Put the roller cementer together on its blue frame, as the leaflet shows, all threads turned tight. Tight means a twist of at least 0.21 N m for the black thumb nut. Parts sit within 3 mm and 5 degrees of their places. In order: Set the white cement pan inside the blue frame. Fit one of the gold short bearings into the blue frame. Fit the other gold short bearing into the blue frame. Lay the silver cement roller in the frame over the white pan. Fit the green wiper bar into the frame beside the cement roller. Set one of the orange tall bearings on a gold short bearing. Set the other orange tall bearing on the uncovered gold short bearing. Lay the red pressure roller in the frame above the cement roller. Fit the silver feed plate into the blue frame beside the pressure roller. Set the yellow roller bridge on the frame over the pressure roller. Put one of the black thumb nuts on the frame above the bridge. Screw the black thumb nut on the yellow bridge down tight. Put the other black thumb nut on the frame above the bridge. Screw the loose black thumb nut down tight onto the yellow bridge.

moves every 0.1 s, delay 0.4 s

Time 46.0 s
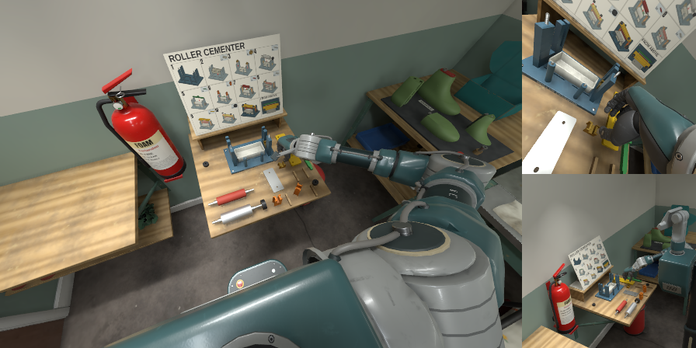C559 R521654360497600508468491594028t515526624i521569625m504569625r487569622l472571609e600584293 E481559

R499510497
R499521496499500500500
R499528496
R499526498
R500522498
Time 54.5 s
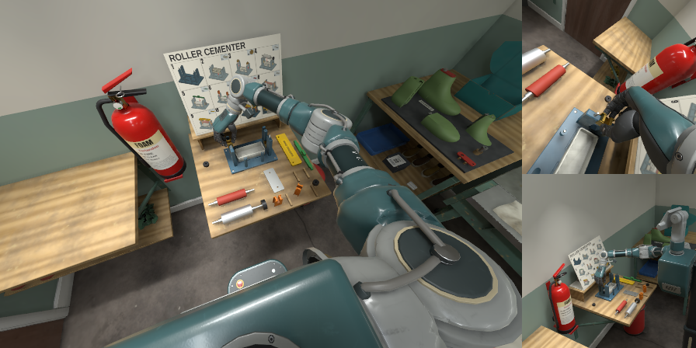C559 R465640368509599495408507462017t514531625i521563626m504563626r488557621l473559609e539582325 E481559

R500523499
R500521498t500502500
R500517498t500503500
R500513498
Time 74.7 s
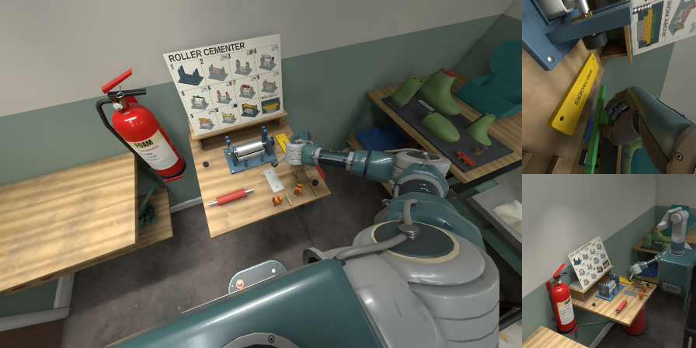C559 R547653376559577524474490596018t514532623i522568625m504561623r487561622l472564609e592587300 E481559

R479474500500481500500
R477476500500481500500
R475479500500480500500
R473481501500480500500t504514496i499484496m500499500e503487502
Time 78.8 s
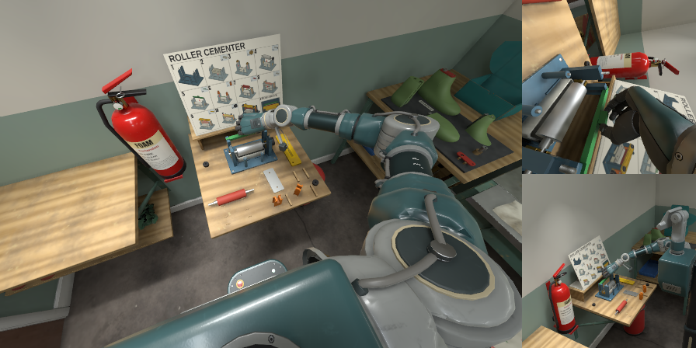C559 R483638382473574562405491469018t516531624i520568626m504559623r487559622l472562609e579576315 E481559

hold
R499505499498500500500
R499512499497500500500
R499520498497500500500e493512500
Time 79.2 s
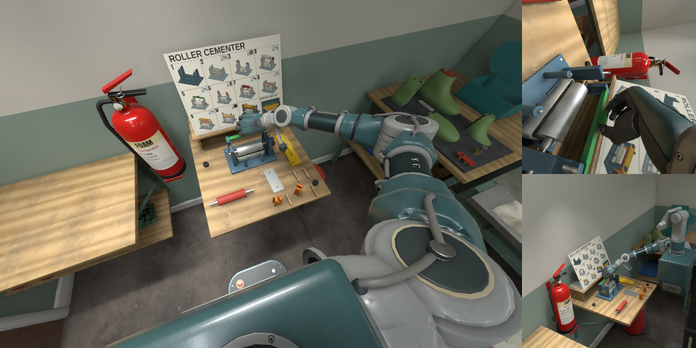C559 R483638382473574562405491469018t516531624i520568626m504559623r487559622l472562609e579576315 E481559

R499524498
R499524498
R499522498
R499517498
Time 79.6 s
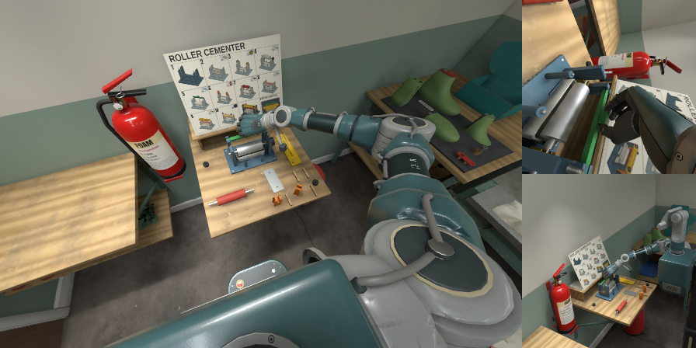C559 R482642383473576560405490470018t516531624i520568626m504559623r487559622l472562609e577579315 E481559

R500512498
R499506498
hold
R499500498
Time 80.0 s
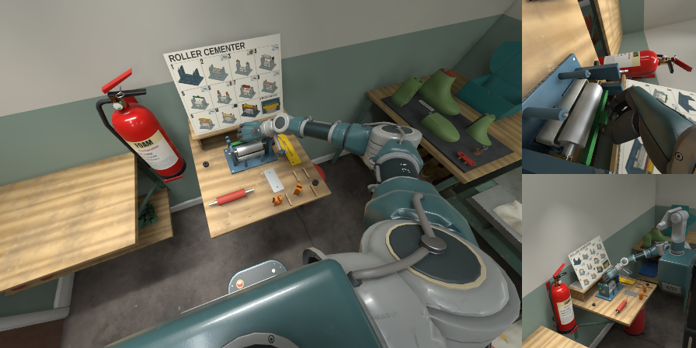C559 R482651382473576559405490470018t516531624i520568626m504559623r487559622l472562609e575585314 E481559

hold
hold
Rt500508498i500492498
Rt501500500i500499500
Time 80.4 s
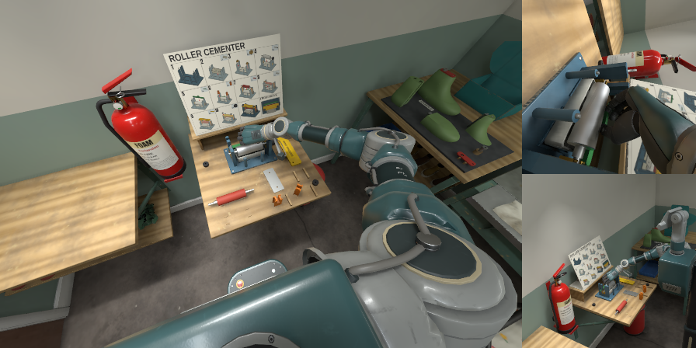C559 R482654382473576559405490470018t516531624i520568626m504559623r487559622l472562609e574587314 E481559

Rt500499500i500501500m500501500r500501500l500501500
Rt500498500i500502500m500502500r500502500l500502500
Rt500498500i500502500m500503500r500503500l500503500
Rt501498500i500503500m500504500r500504500l500504500
Rt500493500i500506500m500510501r500511500l500510500
Rt500493500i501504500m500511502l500511500
Ri501501500r500509500
hold
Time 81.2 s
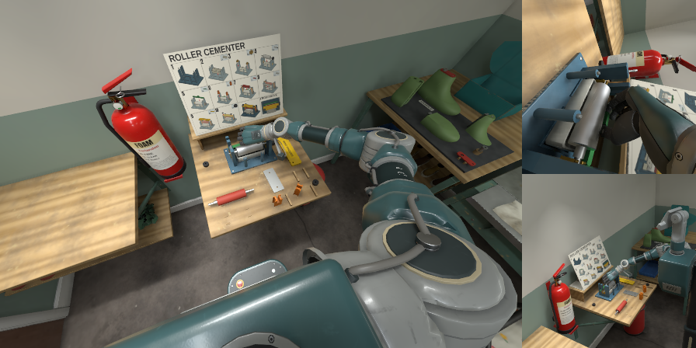C559 R482654382473576559405490470023t515528624i520571626m504561623r487562622l472564609e574587314 E481559

hold
hold
R499492499
R499479499500501500500
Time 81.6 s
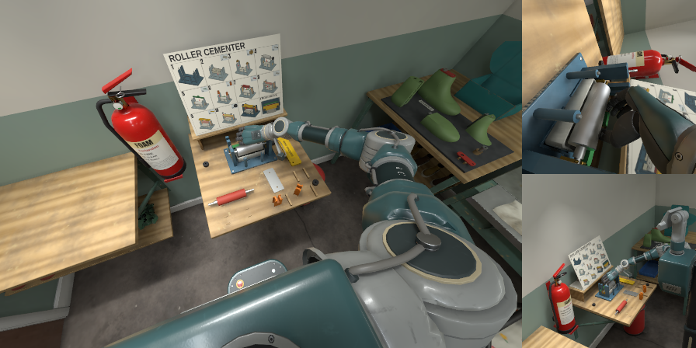C559 R482654382473576559405490470038t515521624i521575626m504572625r487573622l472575609e574587314 E481559

R501474496501502499500
R505479491501503499500e513475503
R508487486501504499500
R509490485501505500500
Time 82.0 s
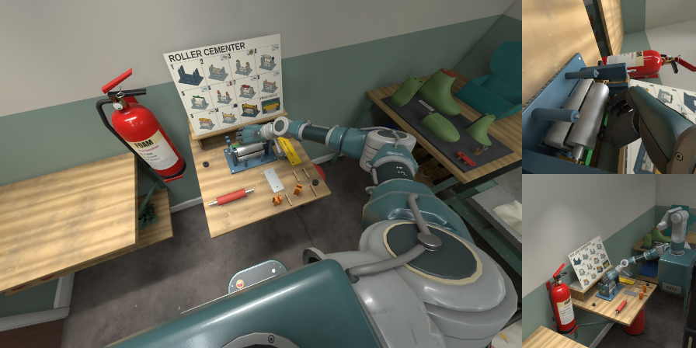C559 R482651382474576559405490470038t515521624i521574626m504573625r487574622l472575609e575584314 E481559

R508490485501505500500
R507491484500505500500e508476501
R507493483500504500500e513496492
R508497480500505499500e518515483
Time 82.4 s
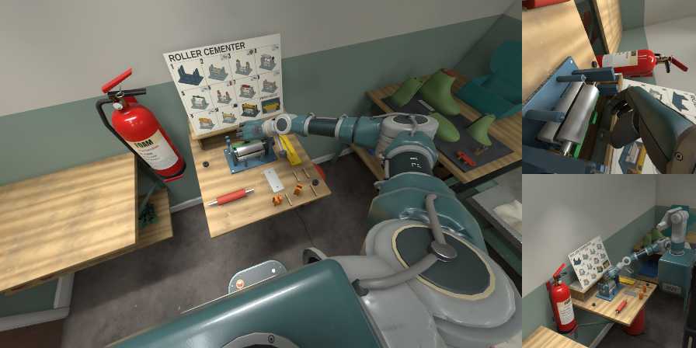C559 R486644379478576562403491475038t515521624i521574626m504573625r487574622l472575609e581573315 E481559

R511498481500505499500e519520480
R511497483501505499500e518517480
R510498484501505499500
R513498480501507499500
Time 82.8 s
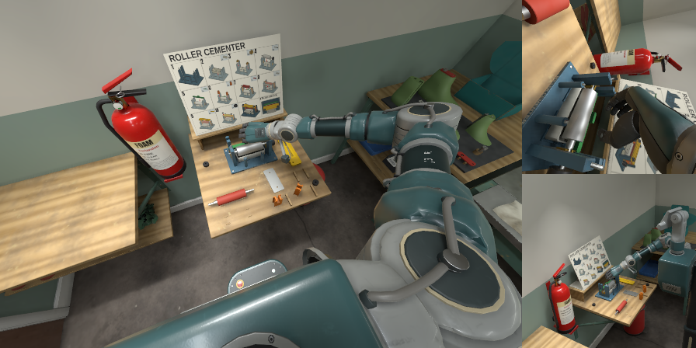C559 R490642373482576563402492481038t515521624i521574626m504573625r487574622l472575609e586571312 E481559

R521499469501510499500
R529500459502512499500
R532500455502514498500
R532502456502514498500
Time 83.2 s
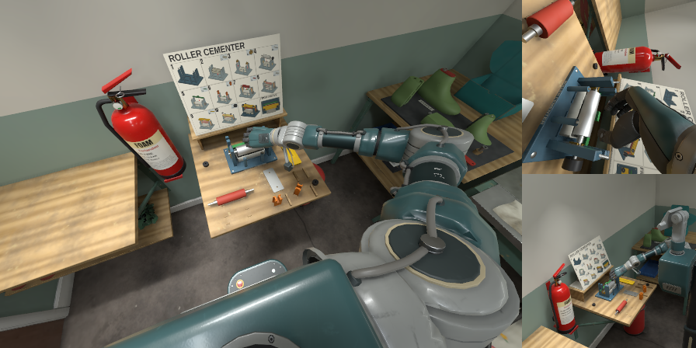C559 R494641366488575565401493489038t515521624i521574626m504573625r487574622l472575609e593578304 E481559

R531504457502514498500
R531507457502514498500
R531508457502514498500
R531509458502514498500
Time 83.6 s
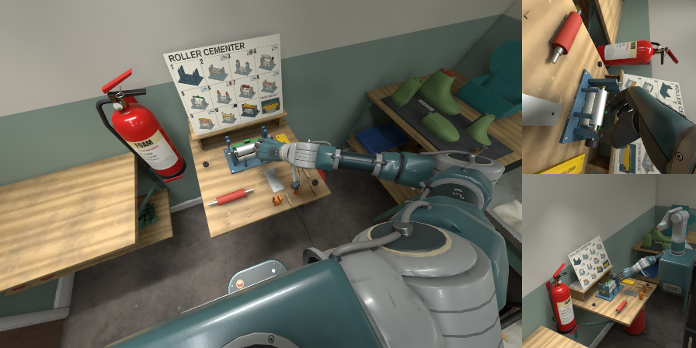C559 R507641350501574568400495507038t515521624i521574626m504573625r487574622l472575609e604581289 E481559

R529511461502513498500
R527513466501512498500
R523514473501510498500
R518514481501508498500
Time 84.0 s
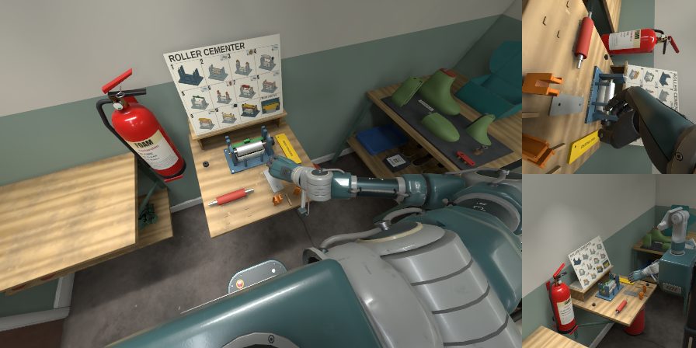C559 R521643334516572568404497526038t515521624i521574626m504573625r487574622l472575609e611577279 E481559

R511515489501506498500
R506512496500504499500
R502506499
R500502499
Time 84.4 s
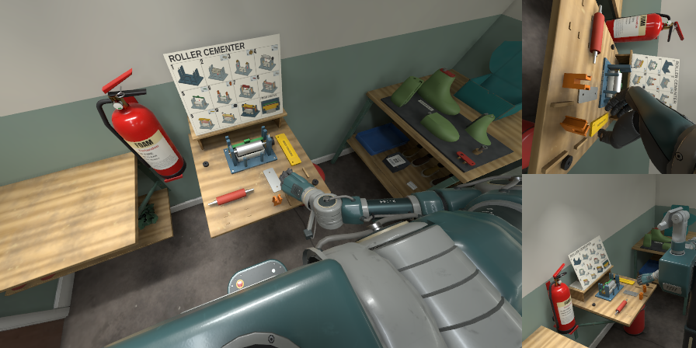C559 R531649323527570566408498540038t515520624i521574626m504573625r487574622l472575609e613575274 E481559

R499500499
hold
hold
hold
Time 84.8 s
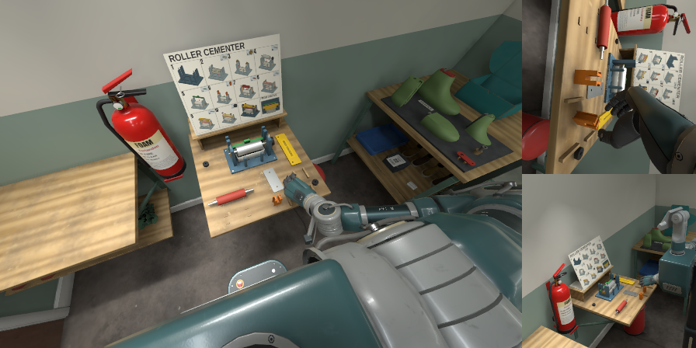C559 R533652322530570565410498543038t515521624i521574626m504573625r487574622l472575609e613577273 E481559

hold
R499500500
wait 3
R501510501499502500500t500504500i500495499m500496500r500495500l500496500
R503521503t500507499m500499500
R504527505499502500500t500502500i500497500m500499500r500498500l501498500
R504525507t500503500i500499500m500499500r500499500l501499500
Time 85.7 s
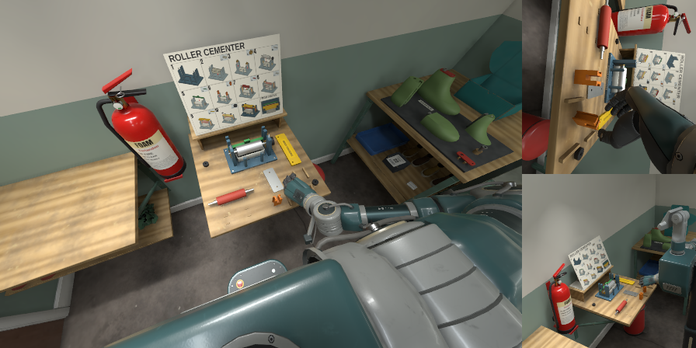C559 R533652322530570565410499543038t515521624i521574626m504573625r487574622l472575609e613578273 E481559

R503520507t501510498i500495499m500497499
R502515505t500501500i500499500m501500500l500499500
R501508502t500506499i500496500m500498500
Rt499494501i500502501m500500501
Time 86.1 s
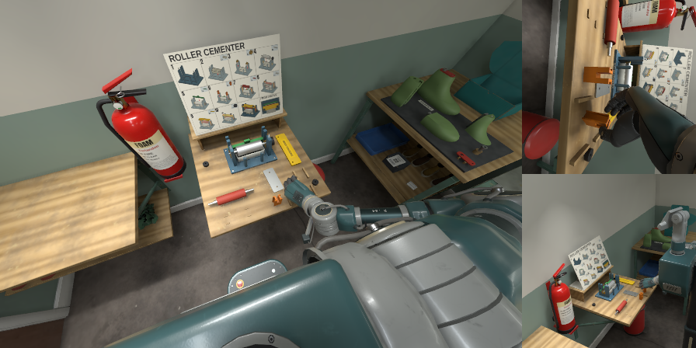C559 R534661324531571563411499545031t515525624i521570625m504571625r487570622l473572609e611583272 E481559

hold
hold
Rt500501501i500497500m500497500r500497500l500497500
Rt500504501i500494500m500495500r500495500l500495500
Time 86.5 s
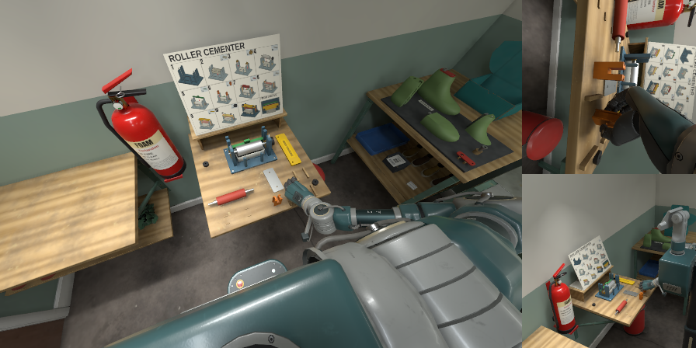C559 R535665326531571563411499545023t515530623i521567625m504569625r487570622l473572609e610585271 E481559

Rm500495500r500495500l500495500
Rt500506500i500495500m500495500r500495500l500495500
Rt500505499m500499500
Rt501510497i500495498m500498499r500494500l500494500
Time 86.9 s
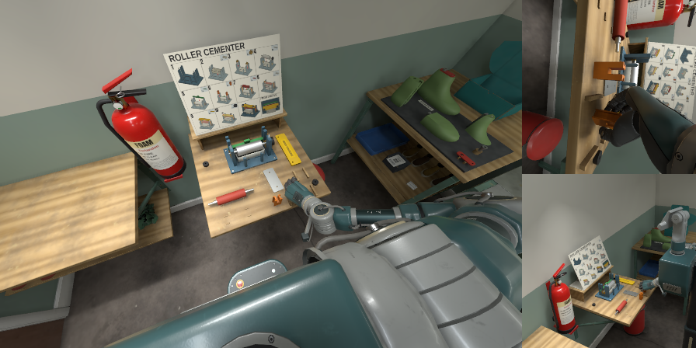C559 R535665326531571563411499545025t515527625i521566626m504567625r487567622l473569609e610585271 E481559

R499498500t502515495i500492497m500497498
R499489500t501512496i500493497r500497499
R499478501t500512497i499492498m500497499r501497499l500498500
R499464503t500513496i499491497m500497499r501497499
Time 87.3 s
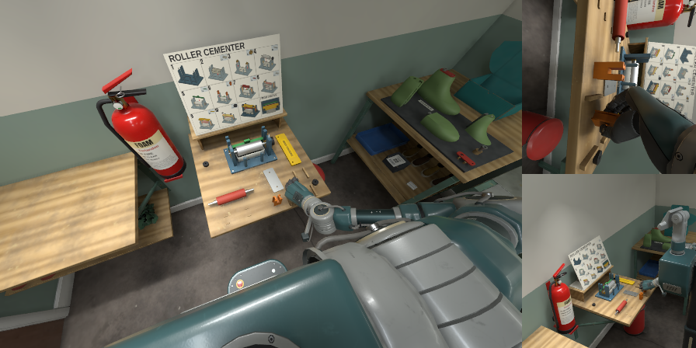C559 R535665326531571563411499545018t515530625i521563626m504564625r487562622l472564609e610585271 E481559

R499455508t500515495i499490497r501498499
R498450514500497500500r500498499
R496449521500493500500t499514496
R493450525500488500500i500491497
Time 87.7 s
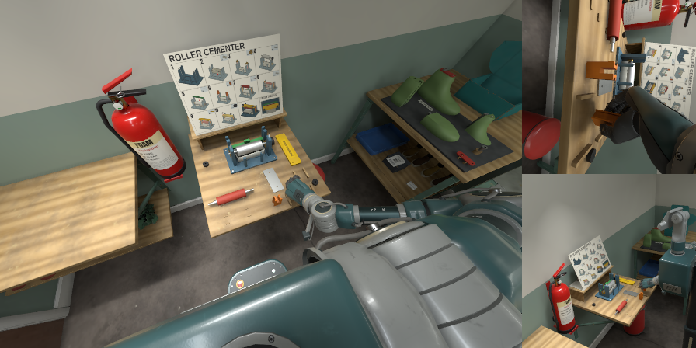C559 R535658327531571563411499545017t516531624i521563625m504563625r488560622l472560609e612580273 E481559

R489452527501484500500
R483456528501482500500
R478461529500481500500t500513497i499492498
R476470531500482500500
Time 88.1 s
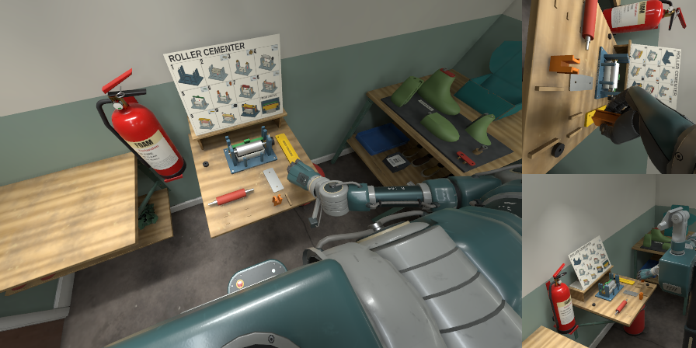C559 R534638334526571565407499537017t515531624i521562625m504563625r487560622l472559609e614563277 E481559

R476478532500484500500
R477486535500485500500t499512497i500492498m500498500e491526515
R477491538500484501500t499510497i500494498r500499499e486527521
R476496542501484500500t499508497m500499500
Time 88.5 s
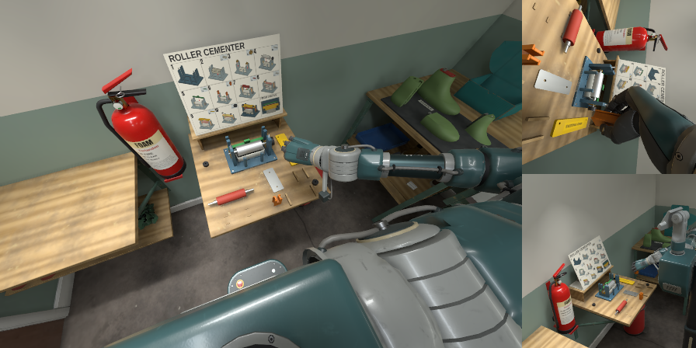C559 R526623346509571570401500513017t515531625i521562625m504563625r487560622l472559609e615557279 E481559

R475503544501483500500t499507498i500495499
R475509544501482500500r501499500
R477516540500482500500t499509498i500494499
R479521533500485500500i500494498
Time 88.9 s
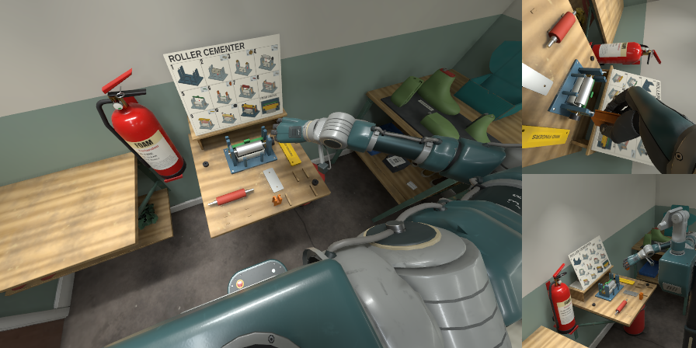C559 R516619362493571570400499491017t515530625i521562625m504563625r487561621l472559609e609569286 E481559

R484524523501490500500
R490523514501495500500t500508498i500495498
R496519506i500496499
R498513502
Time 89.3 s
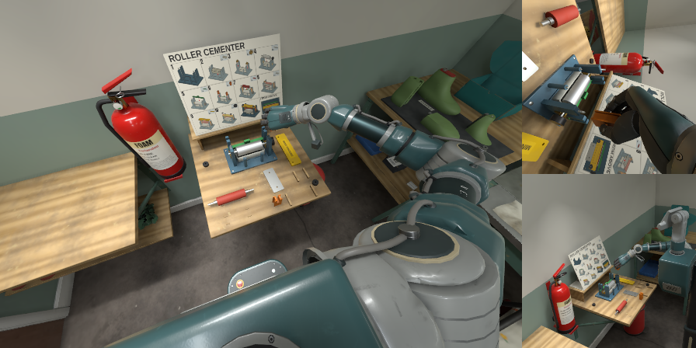C559 R506625379477571567405499468018t514530625i521562626m504563625r488562622l472559609e596581298 E481559

Rr500498499
hold
R499499498
hold
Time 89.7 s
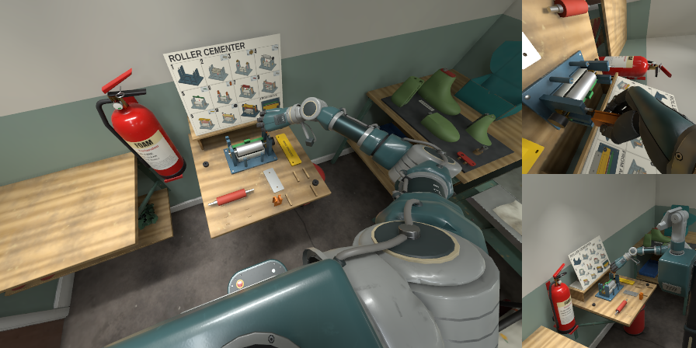C559 R504633383474570566407499464018t514530625i521562626m504563625r488562622l472559609e591588301 E481559

hold
hold
Rr500499500
hold
R500499498
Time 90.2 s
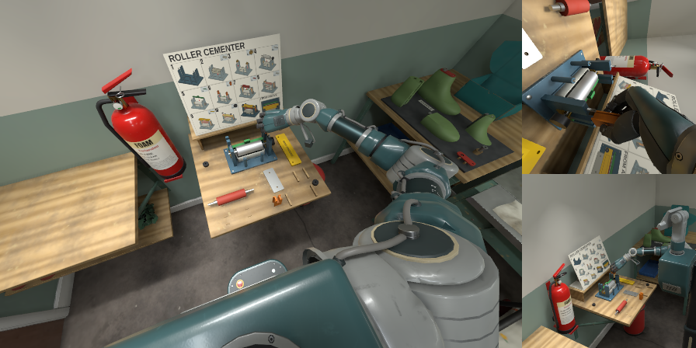C559 R504633383474570566407499464018t514530625i521562626m504563625r488561622l472559609e590588301 E481559

hold
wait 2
R499499498499500499500
R498500498496501498500
R497501497495501498500
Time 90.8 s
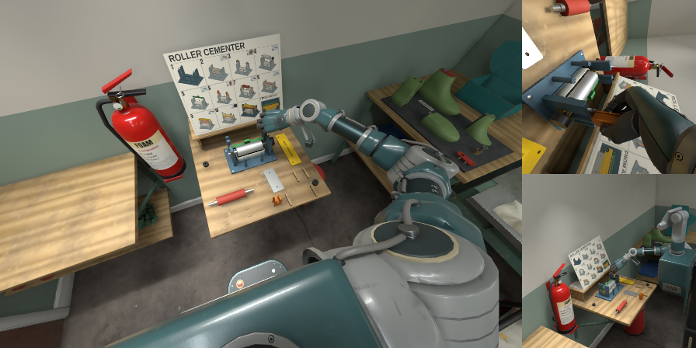C559 R504633383474570566407499464018t514530625i521562626m504563625r487562622l472559609e591588301 E481559

R498502498
R499504498499500499500
R500505498
R499506498
R499506498
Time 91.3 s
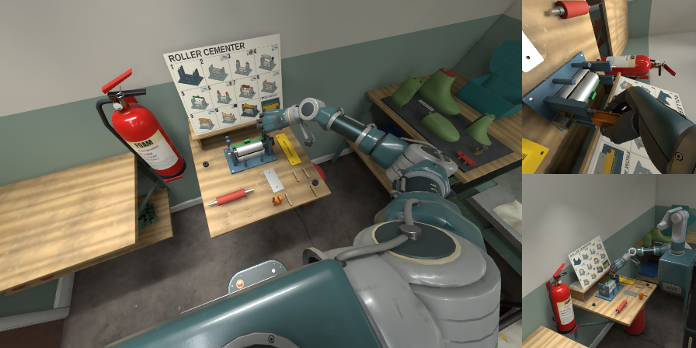C559 R503634383476574563406499465018t514530625i521562626m504563625r487562622l472559609e590587302 E481559

R499505499t501507498i499495498m501499500r500498499
R499505499
hold
R499501498t501510498i500494499
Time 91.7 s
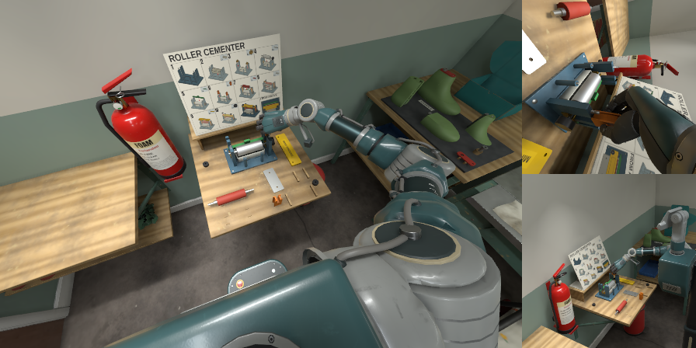C559 R504636383476574563406500465018t514530625i521562626m504563625r487562622l472559609e589588302 E481559

Rt501512497i500494498m500498499
Ri500493498
Rt501511497
R499501499t501510497i499494498
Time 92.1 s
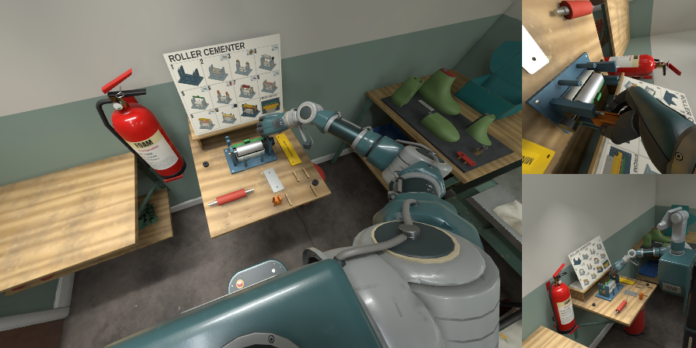C559 R503638383477574563406500465018t515530624i521562625m505563625r487561621l472559609e589589302 E481559

R499505499499501499500m500499500
R499511498
R499516498
R499519498t501511497m500498499
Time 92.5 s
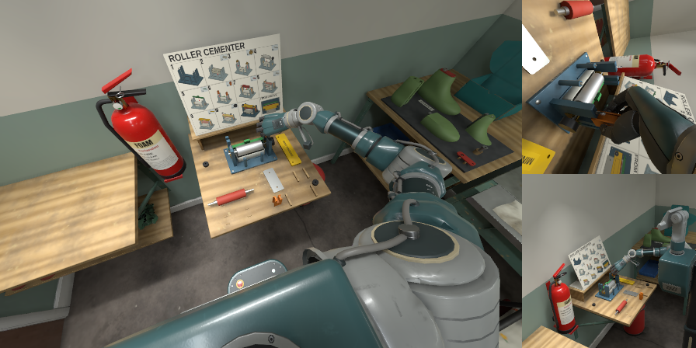C559 R504638383477574563406500465017t515530624i521562625m504563625r487561621l472559609e589589302 E481559

R499518499t501512497
R499515499i500493498
R499511498
R499507498
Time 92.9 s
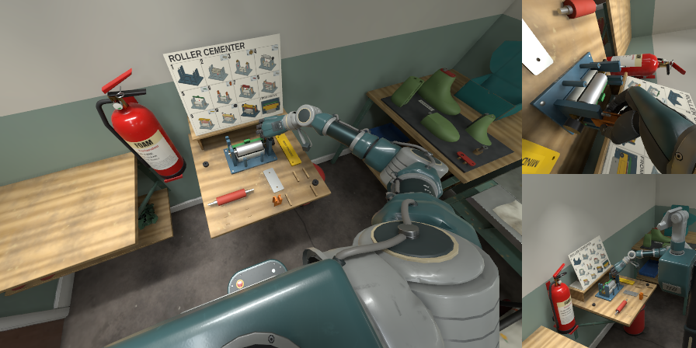C559 R504643383478575562406500466017t515530624i520562625m504563625r487561621l472559609e587592301 E481559

R499503498
hold
hold
Rt501507499i500496499m500499500r500499500
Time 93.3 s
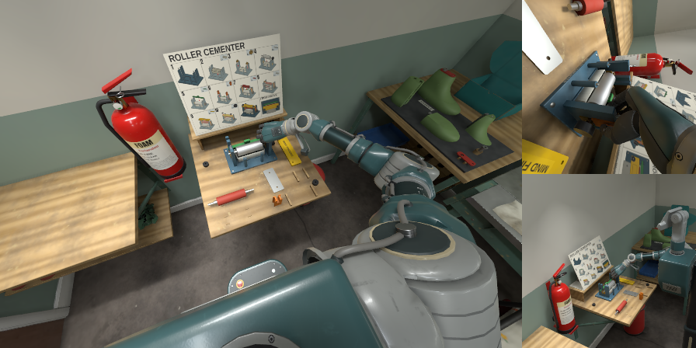C559 R503649383478575562406500466017t515530624i521562625m504563625r487561621l472559609e586594301 E481559

Rt500501500i500499500m500499500r500499500
Rt500499500i500501500m500501500r500501500l500501500
Rt500499500i500502500m500502500r500502500l500502500
Rt500498500i500503500m500503500r500503500l500503500
Rt500498500i500503500m500504500r500503500l500504500
Rt500496500i500503500r500504500l500504500
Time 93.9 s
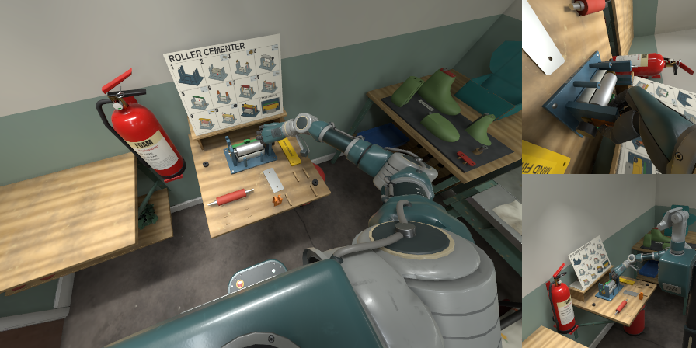C559 R503650383478575562406500466020t514528625i521563625m504564625r487562622l472560609e585594301 E481559

Rt501498500i500503500r500505500l500505500
Rm500501500l500507500
hold
R500493499i500501500
R500480499
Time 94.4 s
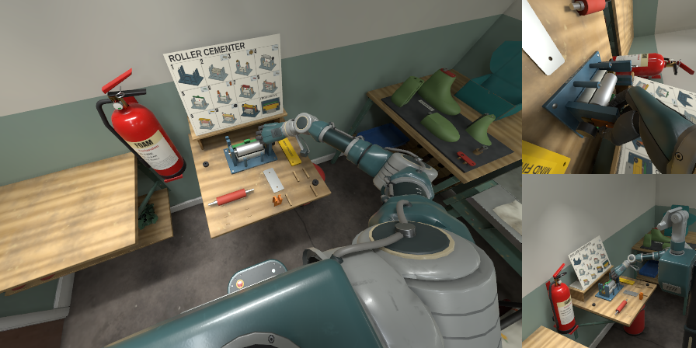C559 R503650383478575562406500466027t514525625i521567625m504567625r487567622l472565609e585594301 E481559

R499466498500501500500e510482504
R499458495500504500500
R499463488500509499500
R499476477499515499500
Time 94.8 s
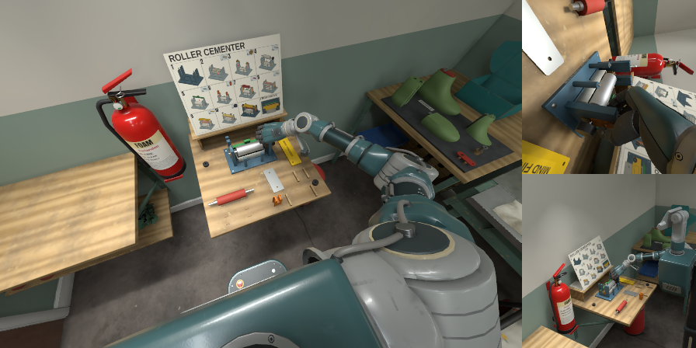C559 R504647383478575562406500466028t515525625i521568625m504568625r487569622l472570609e586593301 E481559

R499488468499518500500
R498496464498520501500
R498500464498520501500
R498502465498520500500
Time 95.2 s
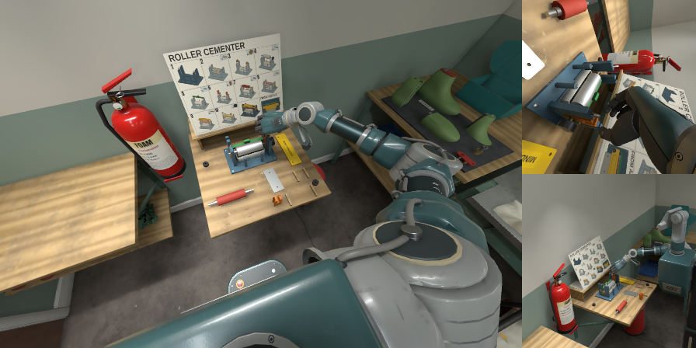C559 R504633378486575564403502477028t515525625i521568625m504568625r487569622l472571609e593584301 E481559

R499503465499520500500
R499504465499521500500
R499505466499521501500
R499505467499521501500
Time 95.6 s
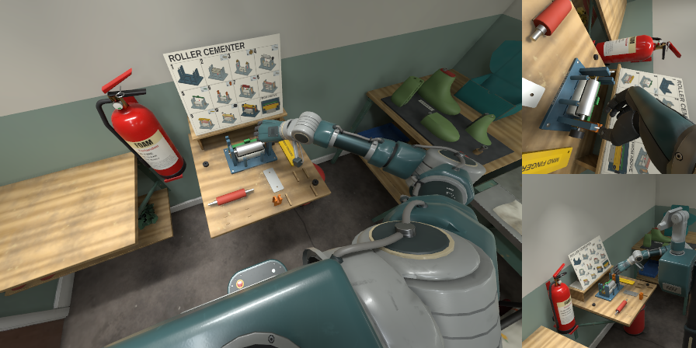C559 R504633365503577564400501504028t515525625i521568625m504568625r487569622l472571609e597585295 E481559

R500506467499520500500
R500507466499520500500
R500508466499520500500
R499509466499520501500
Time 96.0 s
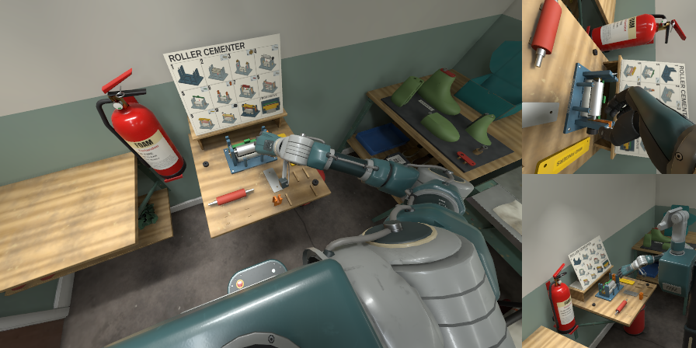C559 R505635351520578559405500532028t515525625i521568625m504568625r487569622l472571609e596595289 E481559

R500510467499520501500
R500511468499520500500
R501511468499520500500
R500512468499520500500
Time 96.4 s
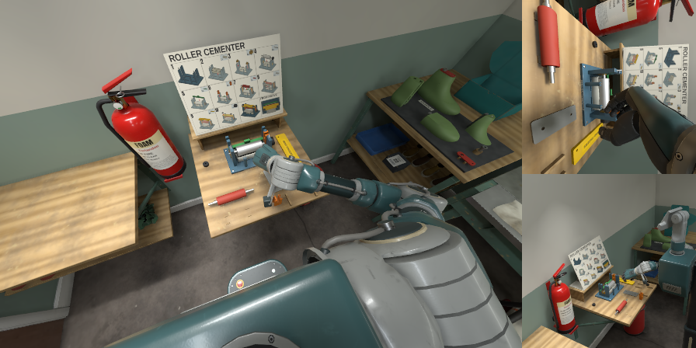C559 R506638338534579550418499557028t515525625i521568625m504568625r487569622l472571609e590607283 E481559

R501513469499520501500
R501514471500519501500
R503514475500517500500
R503514480500515500500
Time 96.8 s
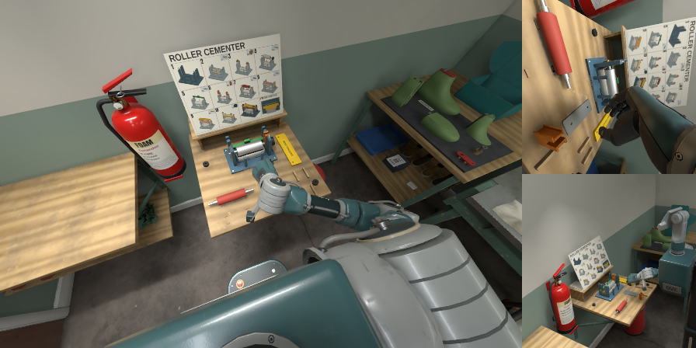C559 R507642325545581538437499578028t515525625i521568625m504568625r487569622l472571609e581619276 E481559

R502513487500512500500
R502512492500508500500
R501508496500505500500
R501504498
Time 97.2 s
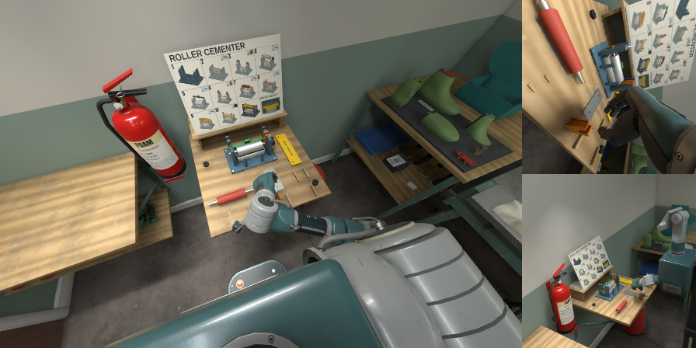C559 R509648315552582525458499591028t515525625i521568625m504568625r487569622l472571609e574626268 E481559

hold
hold
hold
R502510501499500500500i500501500m500501500l500501500
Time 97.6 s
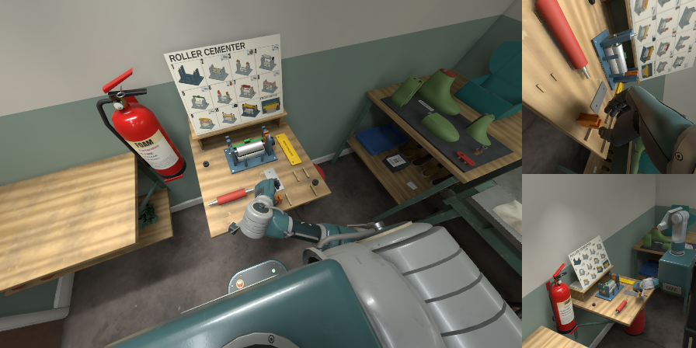C559 R510651313554582521466498594028t515525625i521568625m504568625r487569622l472571609e572627265 E481559

R506520502
R508526503
R508525502
R506521501
R504515500
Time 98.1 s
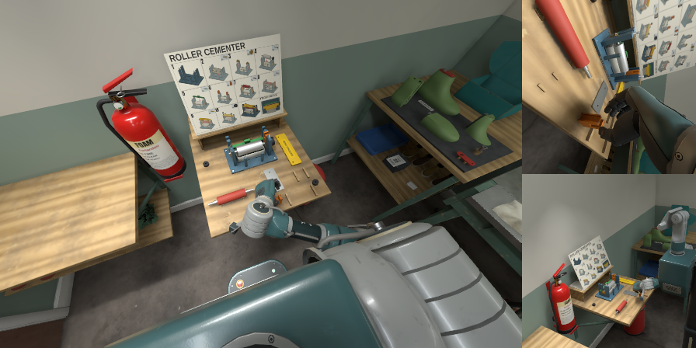C559 R511655314554582520466499594029t515525625i521569625m504569625r487569622l472571609e574627264 E481559

R501508500
hold
hold
hold
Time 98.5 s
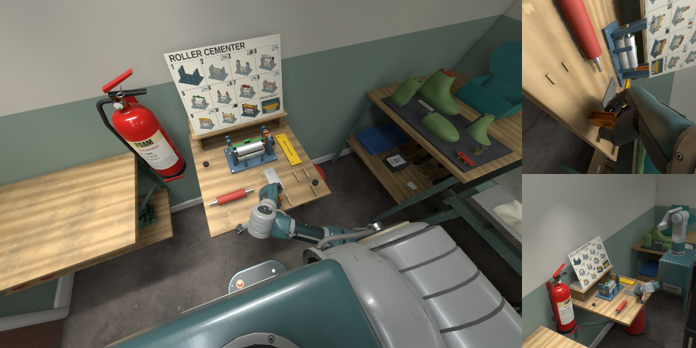C559 R513664315554582520466500594029t515525625i521569625m504569625r487569622l472571609e576626262 E481559

Rt500507500i500495500m500495500r500495500l500495500
hold
Ri500495500m500495500r500495500l500495500
Rt500502499i500499500m499500500r500496500l500496500
Rt500508497i500496499m500498499r500496500l500495500
